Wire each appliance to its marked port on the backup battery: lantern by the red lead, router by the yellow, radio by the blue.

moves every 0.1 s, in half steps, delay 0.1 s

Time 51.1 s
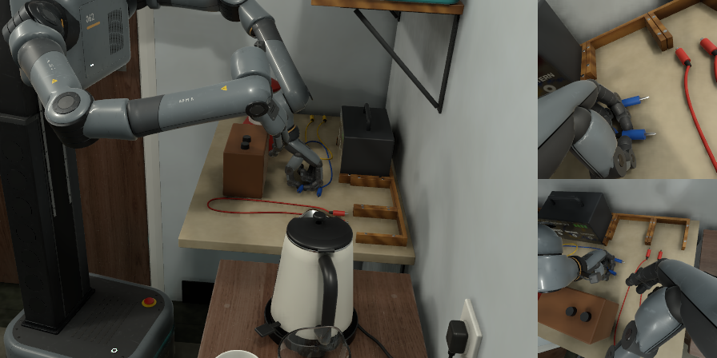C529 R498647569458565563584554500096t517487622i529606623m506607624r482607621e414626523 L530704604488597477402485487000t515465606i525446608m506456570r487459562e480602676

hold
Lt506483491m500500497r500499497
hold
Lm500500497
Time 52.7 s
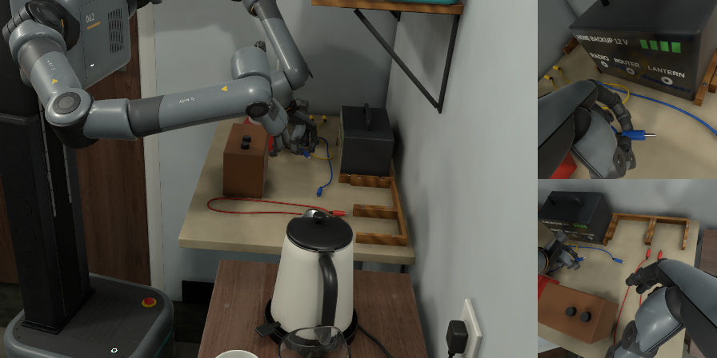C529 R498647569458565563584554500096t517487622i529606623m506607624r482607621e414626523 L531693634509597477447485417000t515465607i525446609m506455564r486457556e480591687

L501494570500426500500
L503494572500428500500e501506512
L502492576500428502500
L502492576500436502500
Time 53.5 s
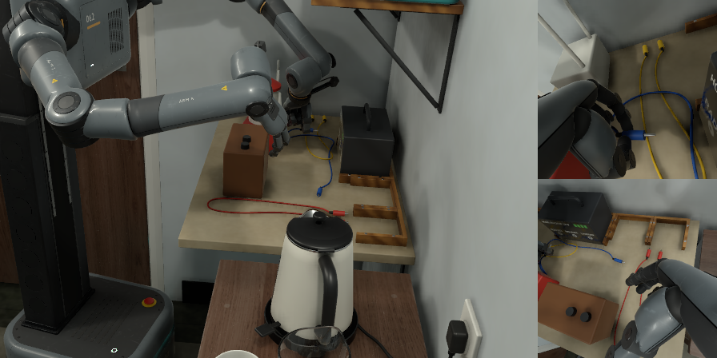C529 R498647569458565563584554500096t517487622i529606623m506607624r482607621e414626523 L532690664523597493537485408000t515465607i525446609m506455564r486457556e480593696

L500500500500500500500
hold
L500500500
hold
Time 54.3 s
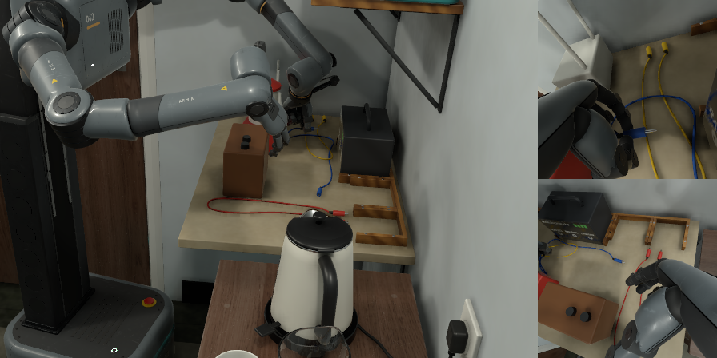C529 R498647569458565563584554500096t517487622i529606623m506607624r482607621e414626523 L532690665523597494538485409000t517465607i525446609m506455564r486457556e480594696

hold
hold
L520508499498506502500
L540516497498510504500
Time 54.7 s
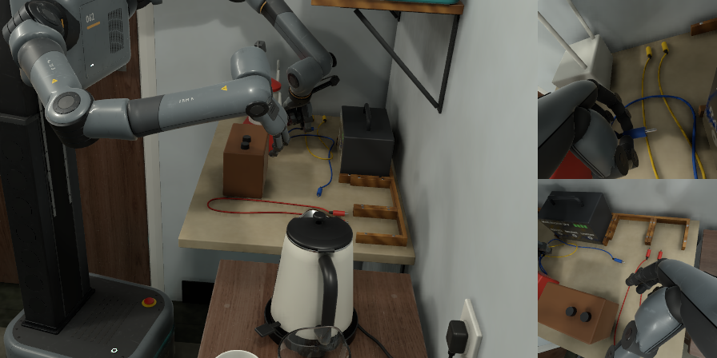C529 R498647569458565563584554500096t517487622i529606623m506607624r482607621e414626523 L532690665523597494538485409000t518466607i525446609m506455564r486457556e480594696

L548520496498512504500
L546520495496514504500
L540512497498510502500
L530504500500504500500
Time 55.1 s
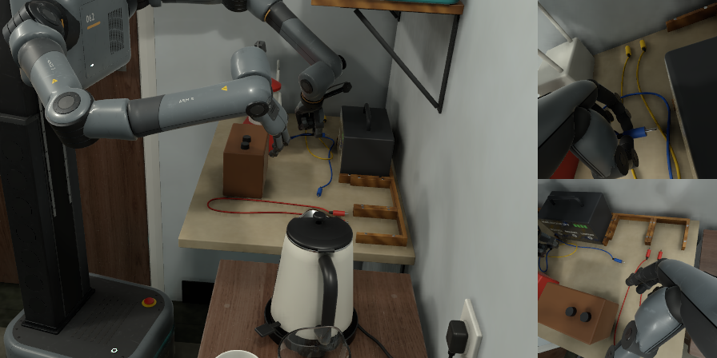C529 R498647569458565563584554500096t517487622i529606623m506607624r482607621e414626523 L542694664519598490530484406000t518466607i525446609m506455564r486457556e481600691

L520500499
L512500499
L508500501
L506500500
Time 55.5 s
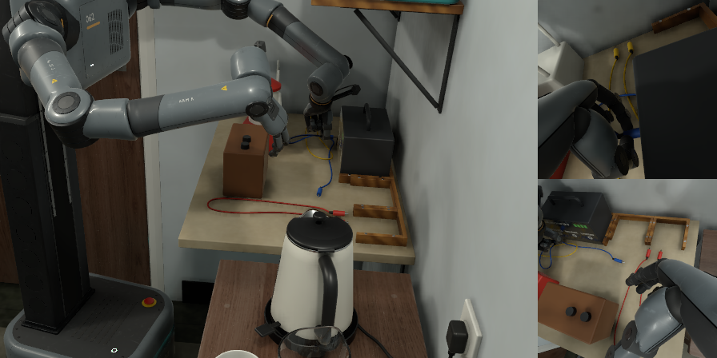C529 R498647569458565563584554500096t517487622i529606623m506607624r482607621e414626523 L547695664519598489529484406000t518466607i525446609m506455564r486457556e481604688

L506498500
L506498500
hold
hold
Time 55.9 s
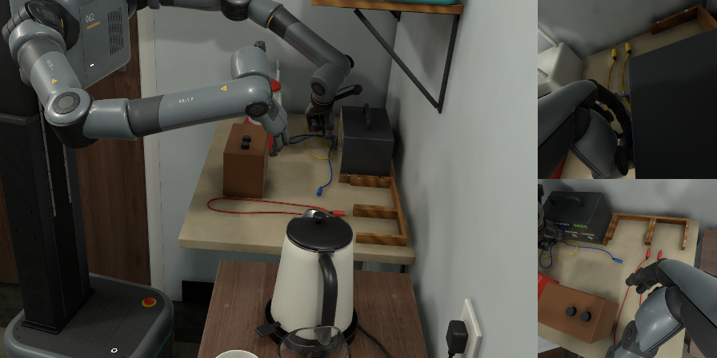C529 R498647569458565563584554500096t517487622i529606623m506607624r482607621e414626523 L548695664519598489529484406000t517466607i525446609m506455564r486457556e481604687

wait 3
L504500500
L506500500
L506500500
hold
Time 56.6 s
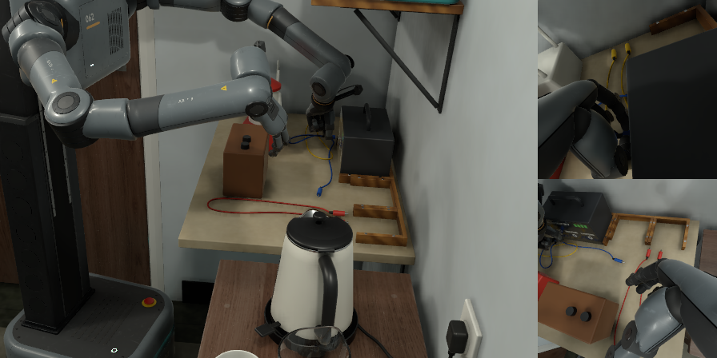C529 R498647569458565563584554500096t517487622i529606623m506607624r482607621e414626523 L549695664519598489529484406000t517465607i525446609m506455564r486457556e481605686

hold
Lt505483492i499518486
hold
L506500500
L508500499
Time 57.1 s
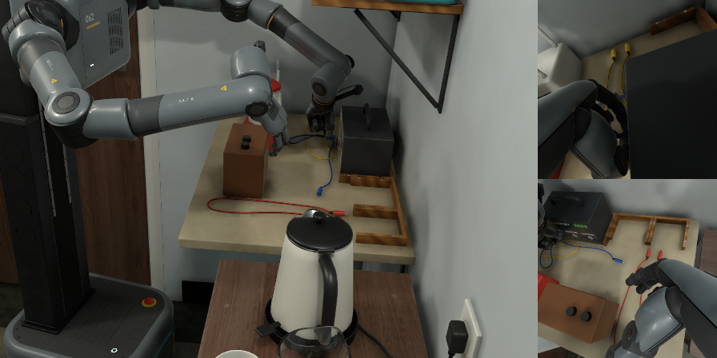C529 R498647569458565563584554500096t517487622i529606623m506607624r482607621e414626523 L549695664519598489529484406000t516465607i525446609m506455564r486457556e481605686

hold
hold
L502500498498502500500
hold
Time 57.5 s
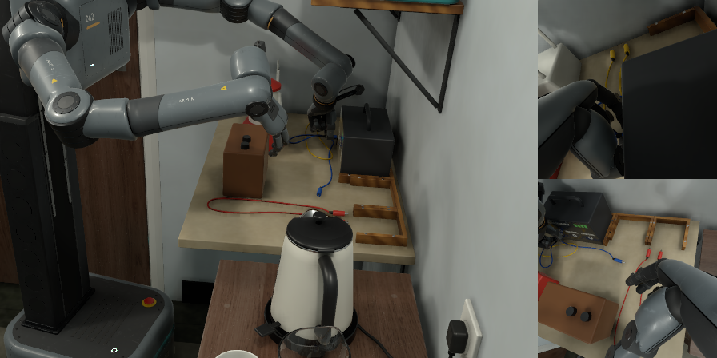C529 R498647569458565563584554500096t517487622i529606623m506607624r482607621e414626523 L550695664519598489529484406000t516465607i525446609m506455564r486457556e481605686

hold
hold
L502500498
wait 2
L504500498
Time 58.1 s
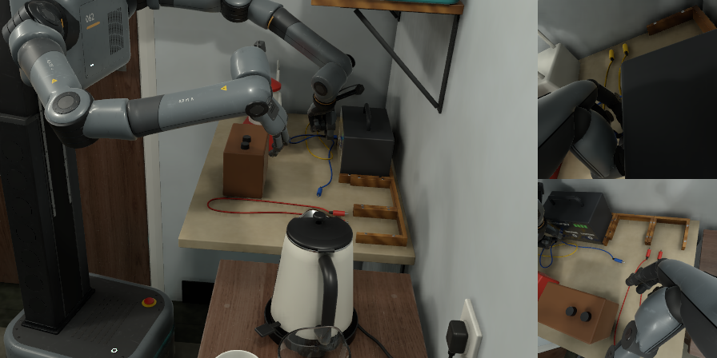C529 R498647569458565563584554500096t517487622i529606623m506607624r482607621e414626523 L550695664519597489528483406000t516465607i525446609m506455564r486457556e481605686

L506500498
L508500497
L510500497
L512498497
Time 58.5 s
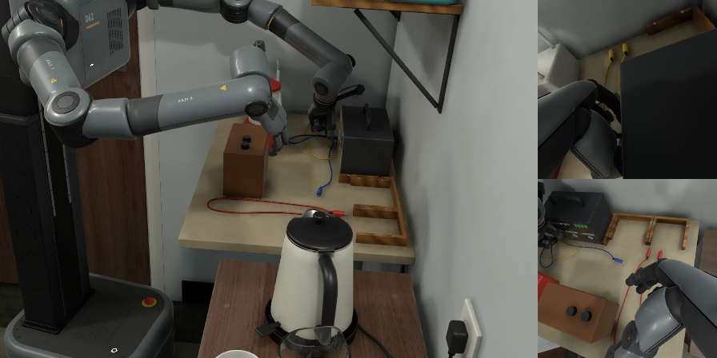C529 R498647569458566563584554500096t517487622i529606623m506607624r482607621e414626523 L550695664519598489528484405000t516465607i525446609m506455564r486457556e481606685

L514498497
L514500497500500500500
L514500497
hold
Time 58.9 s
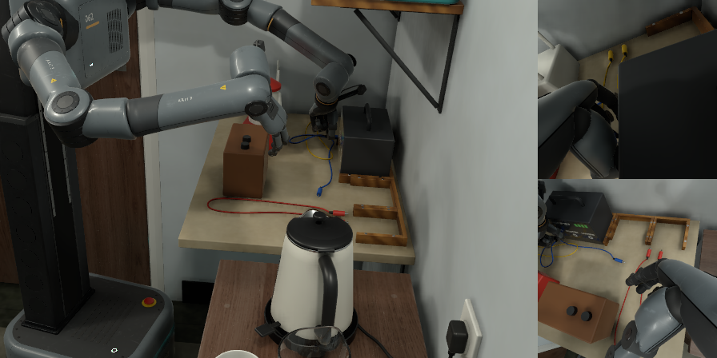C529 R498647569458566563584554500096t517487622i529606623m506607624r482607621e414626523 L551695664519598489529484406000t515465607i525446609m506455564r486457556e481607684

hold
hold
L512498497
L514498495
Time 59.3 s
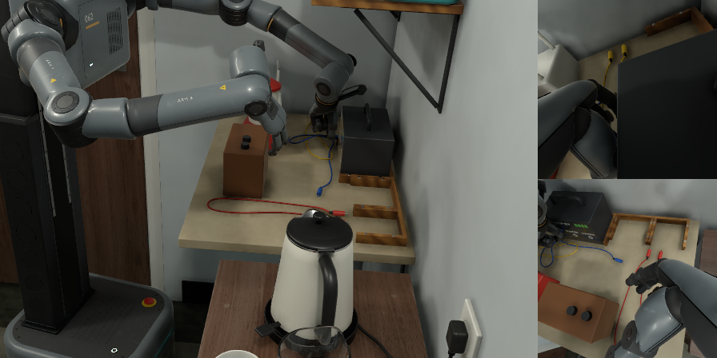C529 R498647569458566563584554500096t517487622i529606623m506607624r482607621e414626523 L551695664519598489529484406000t515465607i525446609m506455564r486457556e481607684

Lt508484492i499519485
L514498495
hold
hold
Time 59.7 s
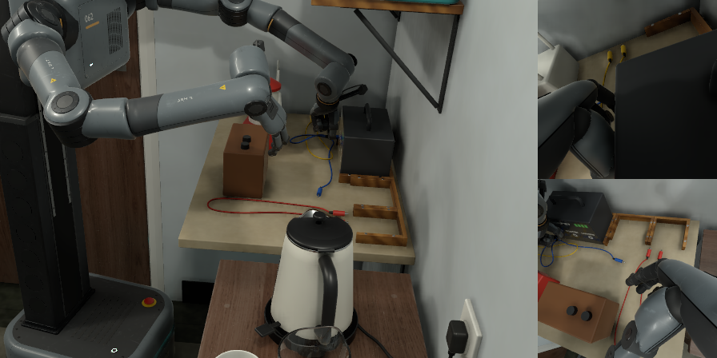C529 R498647569458566563584554500096t517487622i529606623m506607624r482607621e414626523 L552694663519598489529484406000t516465607i525446609m506455564r486457556e481608683

hold
hold
L510500497
hold
L512498497
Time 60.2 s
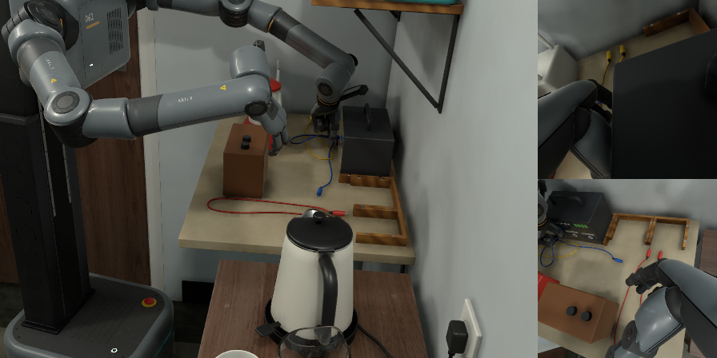C529 R498647569458566563584554500096t517487622i529606623m506607624r482607621e414626523 L552695663519598489529484406000t516465607i525446609m506455564r486457556e481608683

hold
hold
L510498497t506488495i499515489
L508498497t502496499i499506497
L504498496t500501500i500499500
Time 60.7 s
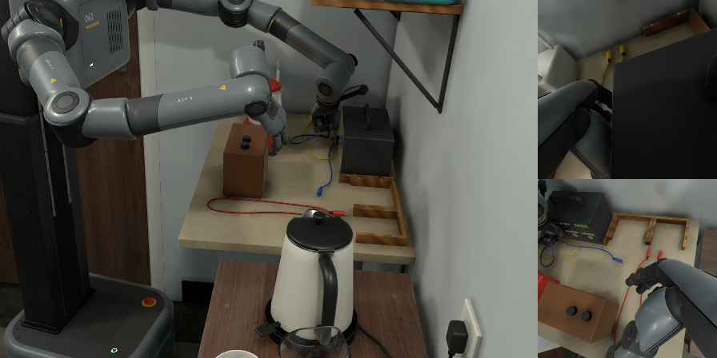C529 R498647569458566563584554500096t517487622i529606623m506607624r482607621e414626523 L552695663519598489529484406000t516465607i525446609m506455564r486457556e480608683

L502500496t500502500i500499500
L500502498t500502500i500499500
L496500498t500503500i500498500
L490494497t500506501i500493499m500500502r500501502
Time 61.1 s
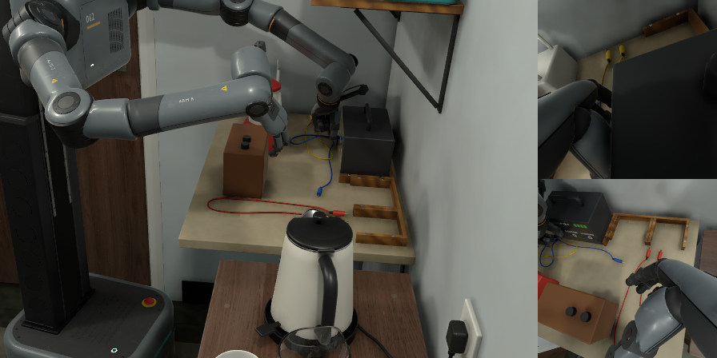C529 R498647569458565563584554500096t517487622i529606623m506607624r482607621e414626523 L552694663519598489528484406001t515467607i525443610m506455564r486457556e481607683

L486490499t501508501i501489499m500501505r500501505
L484482501t502505500m500500506r500503506
L484474503i500496500m500500506r500502506
L484470501m500500506r500501505
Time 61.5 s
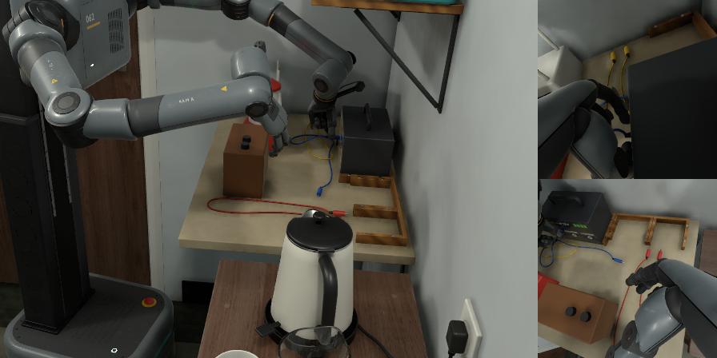C529 R498647569458565563584554500096t517487622i529606623m506607624r482607621e414626523 L549691663519597489528483405013t517473608i526433609m506456569r487460561e481603686

L484470501i500502500m500501505r500500504
L490480501
hold
hold
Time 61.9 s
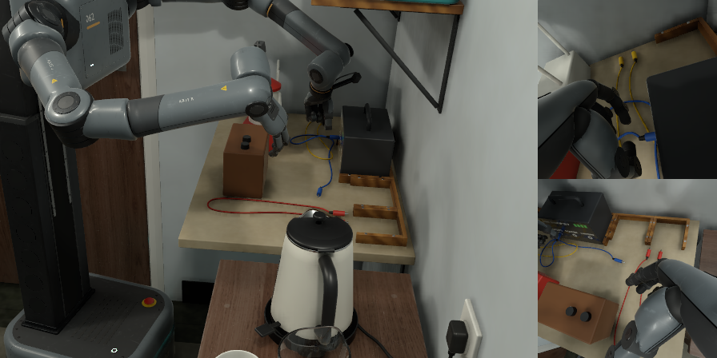C529 R498647569458565563584554500096t517487622i529606623m506607624r482607621e414626523 L546686663519597489528483406012t517474607i526434609m506457574r487460566e481598691

hold
R502486472496506498500 L482490479500514500500
R506472446492512493500 L461480455500530498500
R505466436490514493500 L446472438502548498500
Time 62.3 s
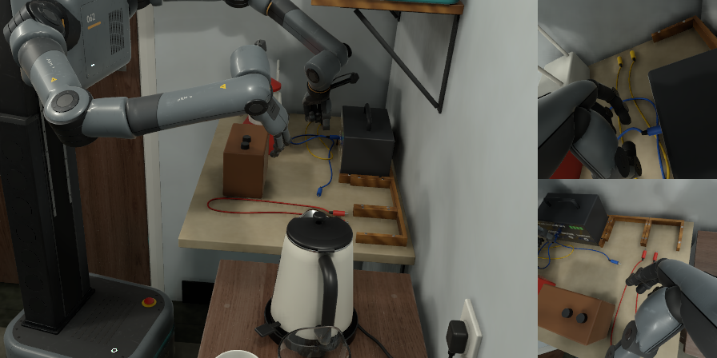C529 R499645565461567563585553496096t517487622i529606623m506607624r482607621e413625522 L544685660518597487521483404012t517474607i526434609m506457574r487460566e481596691

R502468440490512493500 L443470432502560498500
R503476460494508496500 L451474430502566498500
R503488480496504498500 L461482431502566498500
R505496492 L473492430500566498500e495472488
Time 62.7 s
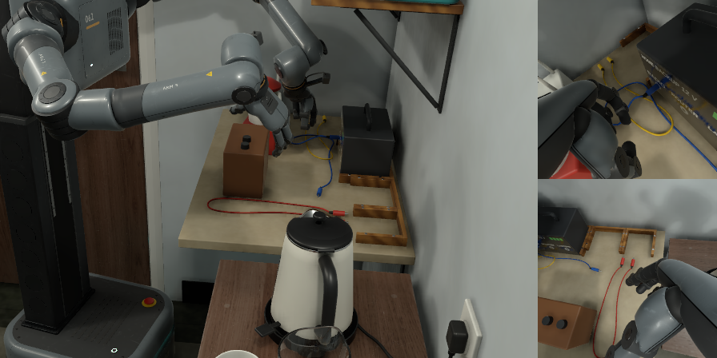C529 R500640554469572562586549487096t517487622i529606623m506607624r482607621e410621519 L532679645513597482475485404012t517474607i526434609m506457574r487460566e479586693

L483500427498566498500
L496506423500566498500
L510514421500566498500
L522524419498568498500
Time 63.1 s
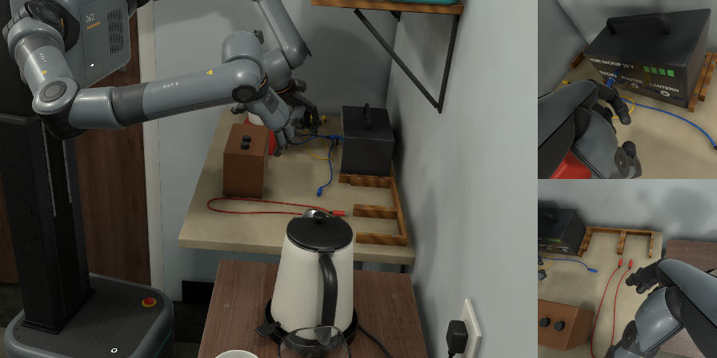C529 R500639553469573561586549486096t517487622i529606623m506607624r482607621e410620519 L530680628504597477431486428012t517474607i526434609m506457574r487460566e479582689

L530532420496566498500
L534540424496556498500
L531546432496544498500
L519548455498526498500
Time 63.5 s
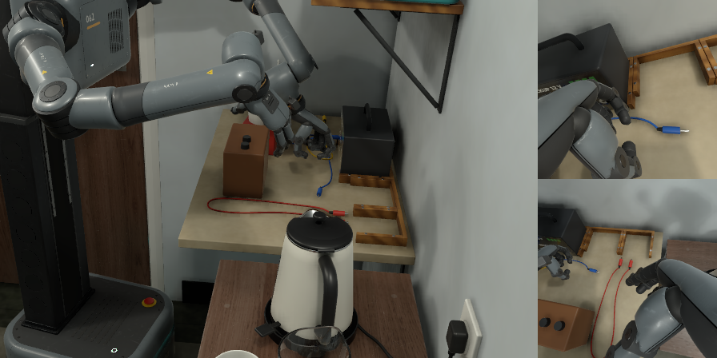C529 R500639554469573561586549486096t517487622i529606623m506607624r482607621e410620519 L536687611494597477407487467012t517474607i526434609m506457574r487460566e480590683

L509546483498510500500
L502528498
L500510502
hold
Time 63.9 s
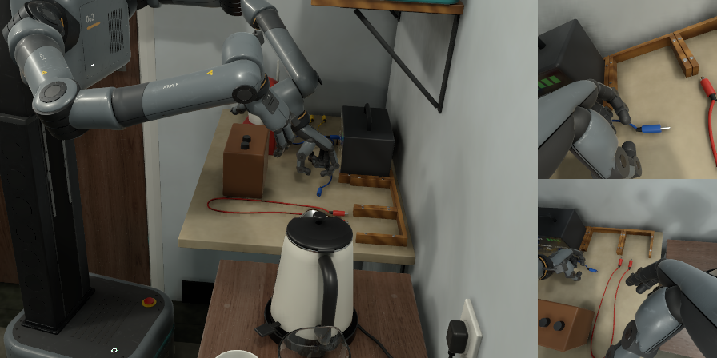C529 R500639553469573561586549486096t517487622i529606623m506607624r482607621e410620519 L537695606493597476404487475012t517474607i526434609m506457574r487460566e481599678

hold
hold
L504502498
L504504496
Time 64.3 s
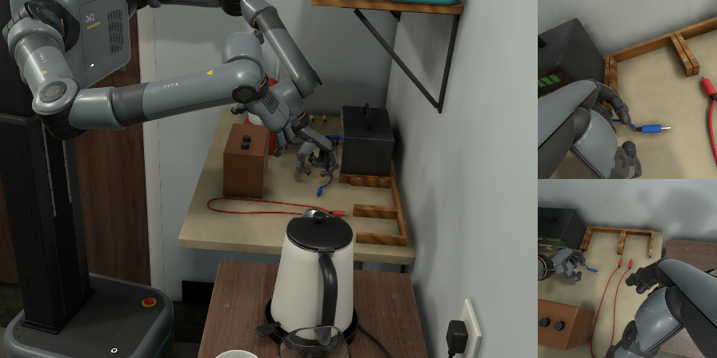C529 R500639553469573561586549486096t517487622i529606623m506607624r482607621e410620519 L538695606493597476404487475012t517474607i526434609m506457574r487460566e481599678

L504506494
L505506492
L505506492500500498500
L504508494
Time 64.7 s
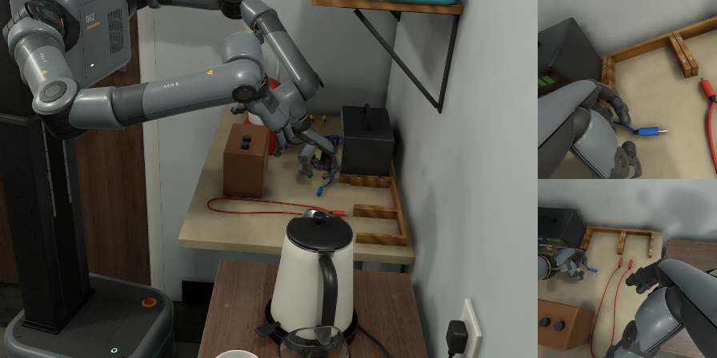C529 R500639553469573561586549486096t517487622i529606623m506607624r482607621e410620519 L539697605493597476404487475012t517474607i526434609m506457574r487460566e480601676

L504508494
L504506494
L504506494
L504506494
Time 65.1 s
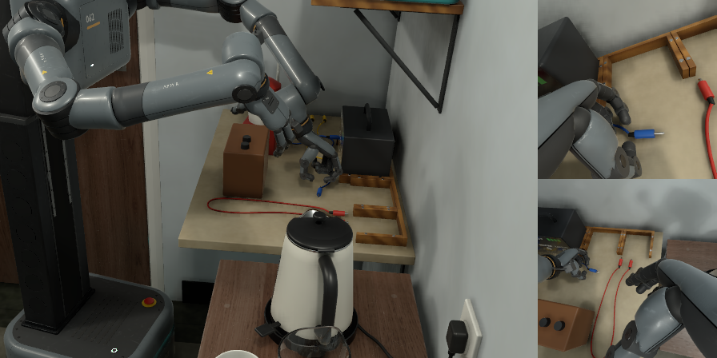C529 R500639553469573561586549486096t517487622i529606623m506607624r482607621e410620519 L540698604493597476404487475012t517474607i526434609m506457574r487460566e480602675

L504506494
L504508494
L502508496
L502510498
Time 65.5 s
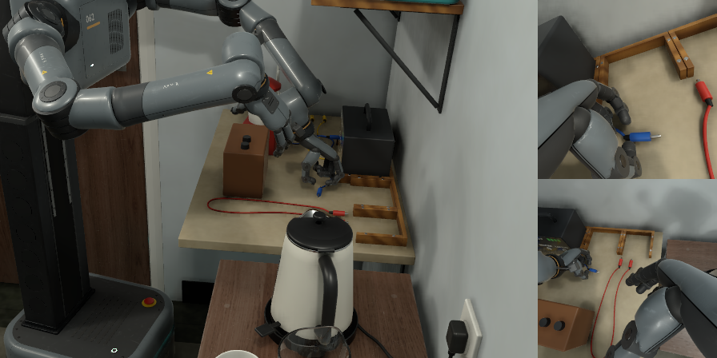C529 R500639553469573561586549486096t517487622i529606623m506607624r482607621e410620519 L541700602493597476404487475012t517474607i526434609m506457574r487460566e480605673

L502510498
L500510498
L500508498
L502510500
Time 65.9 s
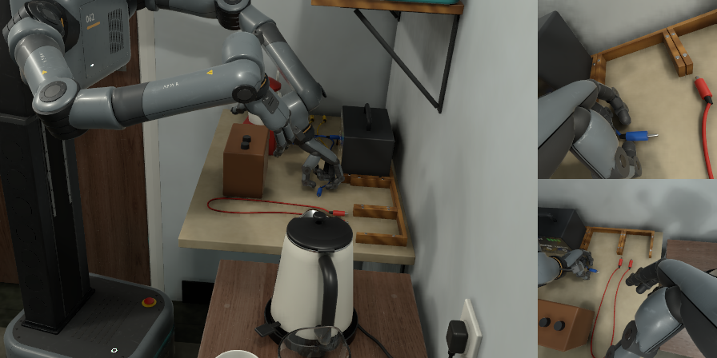C529 R500639553469573561586549486096t517487622i529606623m506607624r482607621e410620519 L541702602494597476404487475012t517474607i526434609m506457574r487460566e479607672

L500510500
L500510500
L500510502
L500510502
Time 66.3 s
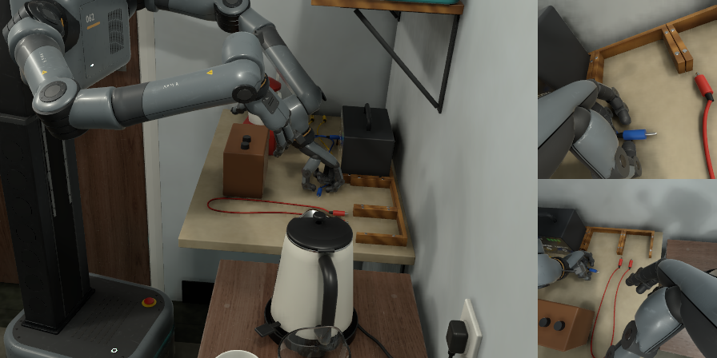C529 R500639553469573561586549486096t517487622i529606623m506607624r482607621e410620519 L541704602494597476404487475011t517474607i526435609m506457574r487460566e479608671

L498500500
L498498500i500499501
Li500499501
hold
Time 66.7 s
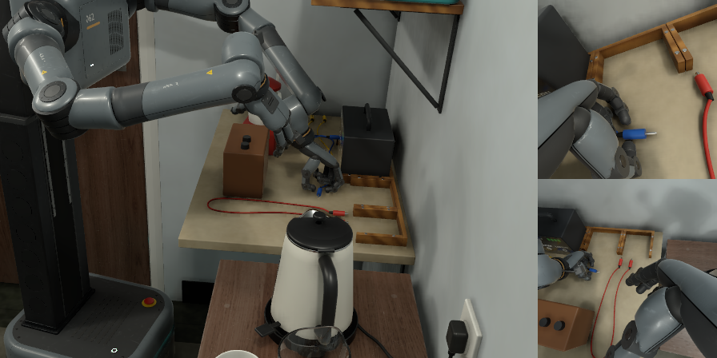C529 R500639553469573561586549486096t517487622i529606623m506607624r482607621e410620519 L541704602494597476404488475011t517473607i526435609m506457574r487460566e479608671

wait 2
Lt500496500i500504500
Lt500495500i500505500
hold
Li500505500
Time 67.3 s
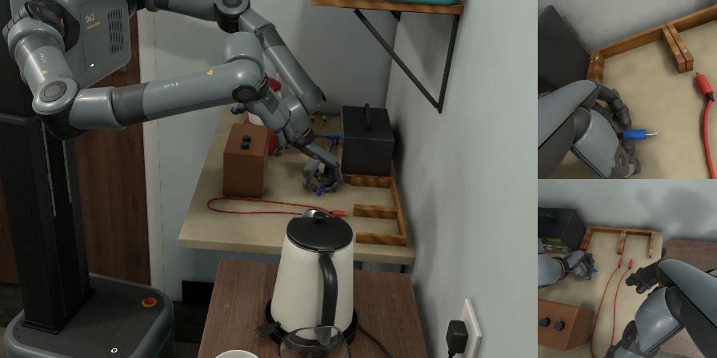C529 R500639553469573561586549486096t517487622i529606623m506607624r482607621e410620519 L541704602494597476404488475006t517470608i525438609m506457574r487460566e479608671

Li500505500
Lt500499500i500505500
Lt500498500i500505500
Lt500496500i500505500
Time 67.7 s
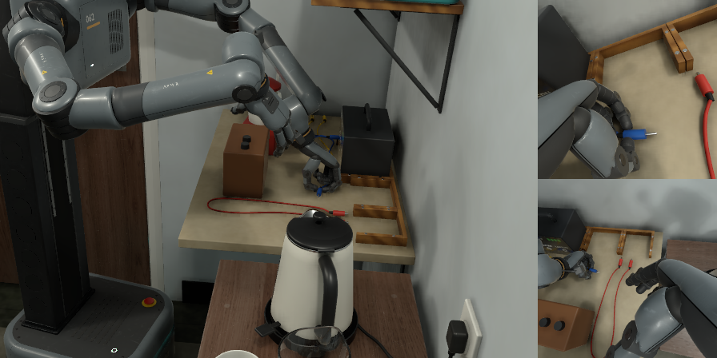C529 R500639553469573561586549486096t517487622i529606623m506607624r482607621e410620519 L541704602494597476404488475002t517468608i525443609m506457574r487460566e479609671

Lt501496498i500504497
L500502500t501489495i499510493m500500497r500499498
Lt503483490i499515488r500500497
L500502500t503483491i499515489m500500497
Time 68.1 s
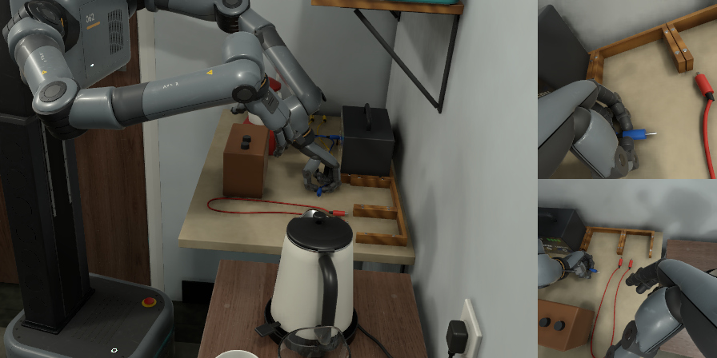C529 R500639553469573561586549486096t517487622i529606623m506607624r482607621e410620519 L541704602494597476404487475000t517467607i525445608m506457573r487460565e479609671

Lt504482491i499516489m500500497r500500497
L498502502t503487495i499513493m500500497r500500497
Lt503492497i499509496m500500497
L500504500t503491497i499509495m500500497r500500497
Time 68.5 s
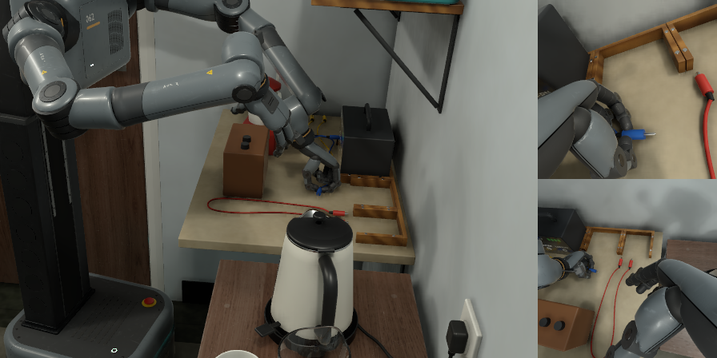C529 R500639553469573561586549486096t517487622i529606623m506607624r482607621e410620519 L541704602494597476404488475000t516465607i525446609m506456569r487460561e479609671

Lt503489495i499511493m500500497
Lt504487494i499513492m500500497r500499497
Lt504485492i499514490m500500497
Lt505483491i499516489m500499498r500499498
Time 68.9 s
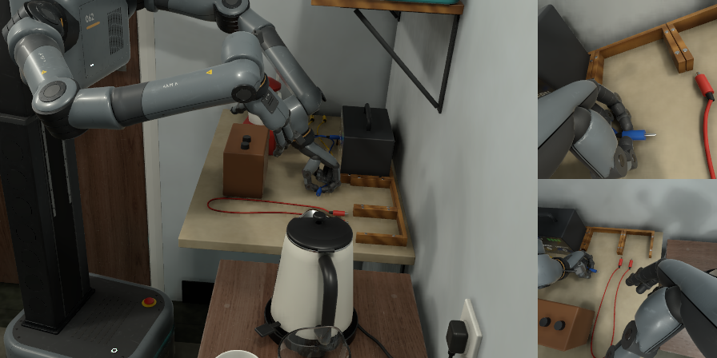C529 R500639554469573561586549486096t517487622i529606623m506607624r482607621e410620519 L541704602494597476404488475000t516466607i525446609m506456566r487459558e479609671

Lt505482490i499517488m500499498r500499499
R496494504500502496500 L498494502m500499499r500499499
R479472515501504486500 L493466508r500499499
R460444523502508472500 L487434519t504485492i499514490r500499499
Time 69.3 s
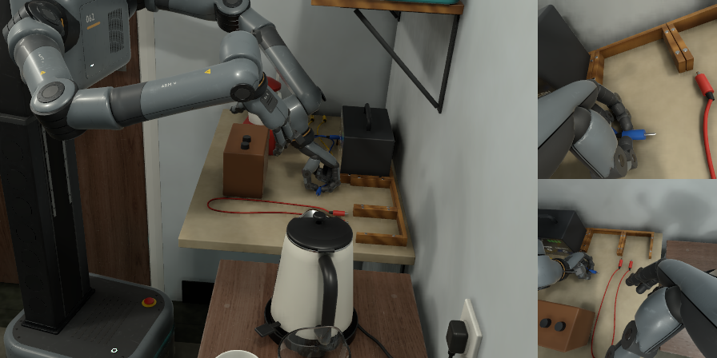C529 R500638554471573562587546485096t517487622i529606623m506607624r482607621e409620518 L541703602494597476404487475000t516466607i525446609m506455564r487458557e479608671

R440416526505514460500 L471410538t504487494i499512492
R428400527509518453500 L458400555500500498500t504488494
R430394529515522453500e391502480 L453400565t504486493i499513491
R451412535520524469500e432504493 L449406568502498500500t505484492i499515490
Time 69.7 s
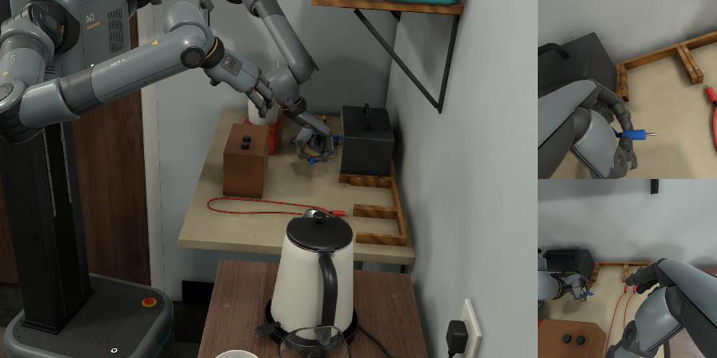C529 R488620560503574567595518476096t517487622i529606623m506607624r482607621e390620512 L534684611495597476404489475000t516466607i525446609m506455564r486457556e481592683

R503460542528520506500e510496501 L443414568502496498500t505482490i499517488
R551508544533514539500 L433422561502496498500
R579548540530506556500 L420436552504496498500
R585572538523500564500 L403450543506494498500
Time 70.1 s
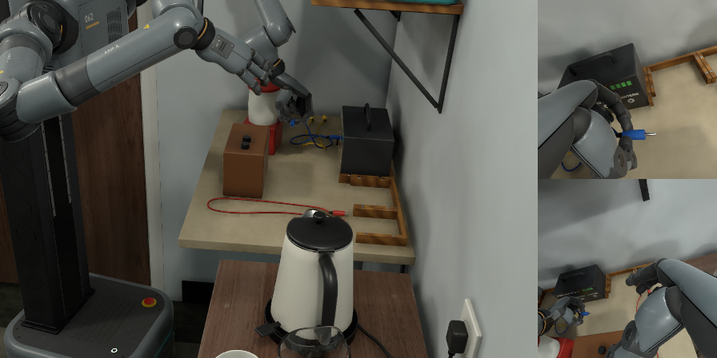C529 R493615570502558581586540468096t517487622i529606623m506607624r482607621e396619513 L518664626499597477404492472000t516466607i525446609m506455564r486457556e473571704

R581584538517494565500 L388470530510490501500e475458516
R575590540511490563500 L378490521514486505500e487468487
R569594541504488554500 L379512515517478511500e503484462
R563594543498488548500 L389528512519468515500e516498441
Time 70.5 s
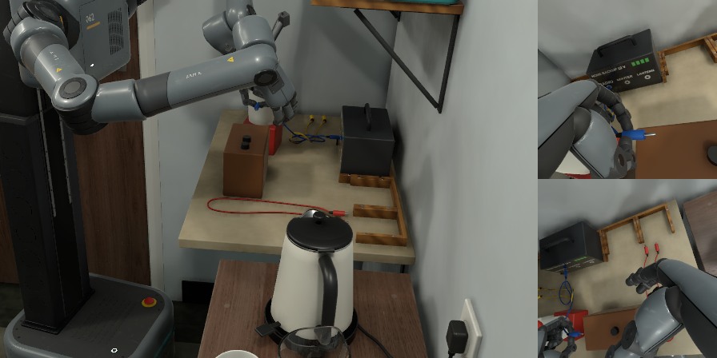C529 R507632578475545586562575478096t517487622i529606623m506607624r482607621e418619523 L496660632499599483407493463000t516466607i525446609m506455564r486457556e469565706

R555592544491486539500 L403536511519452517500e524514424
R541590549484480531500 L415540508517440515500e524526418
R522586560472472522500 L424542500515434511500
R503570566463462513500 L428544491513432509500
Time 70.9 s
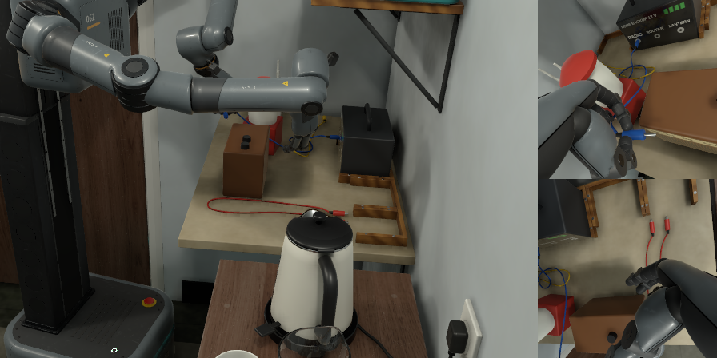C529 R517652588451541577541589479096t517487622i529606623m506607624r482607621e439616545 L475668634492599494429490430000t516465607i525446609m506455564r486457556e473567691

R483540563458452501500 L433546479510432505500
R466512556458446493500 L442548470504432498500
R453490545463444489500 L449548452499432492500
R447478536467442490500 L456546439493434487500
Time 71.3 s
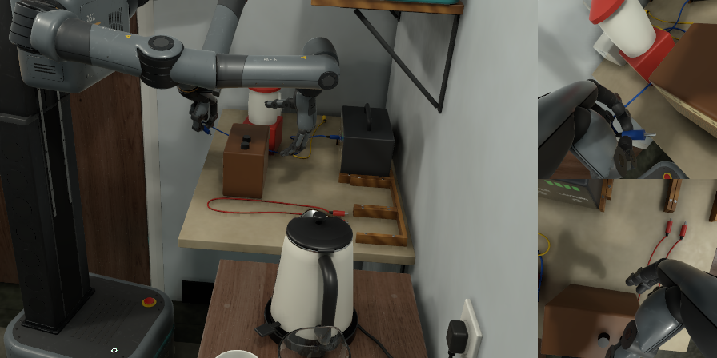C529 R510659601427561532553579470096t517487622i529606623m506607624r482607621e448609562 L460680627495600495481494402000t516465607i525446609m506455564r486457556e477582671

R446478530471442490500 L463538427483436483500
R452486523475450492500 L470534422478440478500
R469496512486470495500 L476538422473448480500
R488504503496488498500e498490494 L483542429475456482500e485526457
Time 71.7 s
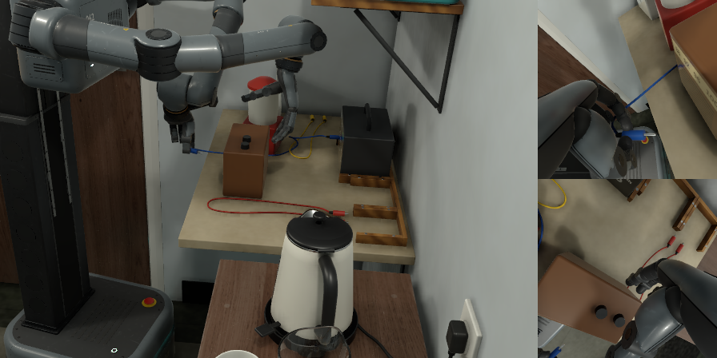C529 R500656605427568495567571477096t517487622i529606623m506607624r482607621e448605560 L454687612512598484519482404000t516465607i525446609m506455564r486457556e476590662

R498506500 L490542443483468489500
R500500500500500502500 L493534459488480495500
L497516482
R500500502500500500500 L500502498t506483491
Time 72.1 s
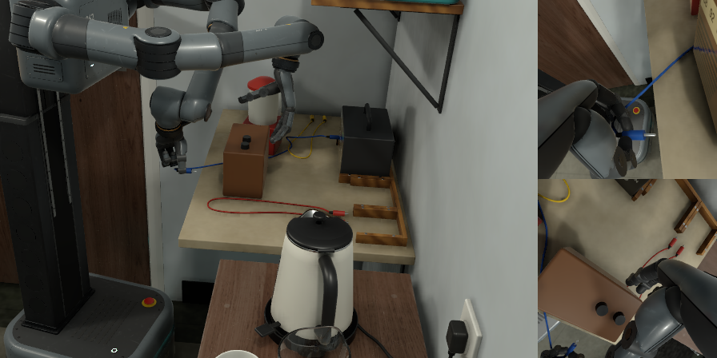C529 R500657605427568493567571478096t517487622i529606623m506607624r482607621e448604559 L452696600523595478538470413000t516465607i525446609m506455564r486457556e473597654

L500498502498500500500t506487494i499513491m500500499
Lt505491496i499509494m500499499
Lt505492497i499508495
hold
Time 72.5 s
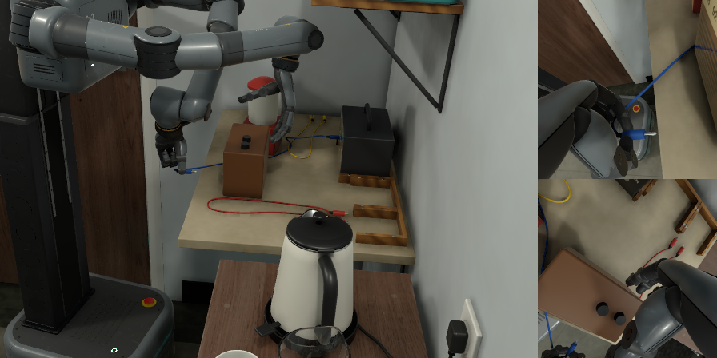C529 R499657605427568492568570478096t517487622i529606623m506607624r482607621e448604559 L452695601523594477538469413000t517466607i525446609m506455563r486457556e474596654

hold
hold
L500500500
R500502500
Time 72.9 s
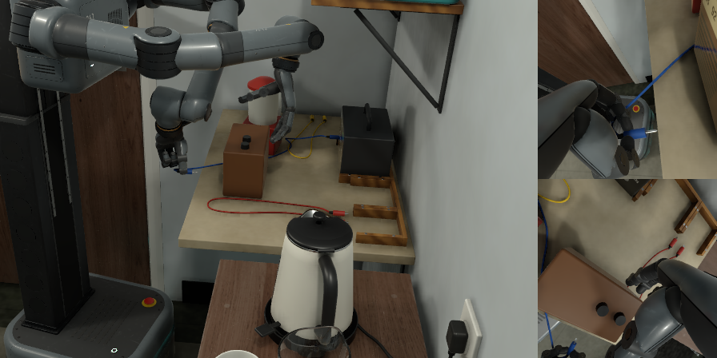C529 R499657605427568493568570478096t517487622i529606623m506607624r482607621e448604559 L453695601523594477538469413000t518467608i525446609m506454562r486457556e474596654

R498518498
R496536496
R496542496
R498544498500502500500
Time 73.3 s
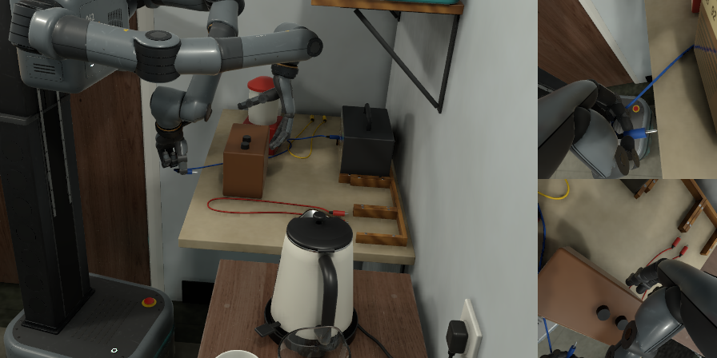C529 R499662604427568492568570478096t517487622i529606623m506607624r482607621e447606559 L453695600523594477538469413000t518467608i525446609m506454562r486457556e474597654

R500544500
R498542502
R490532501
R484518501
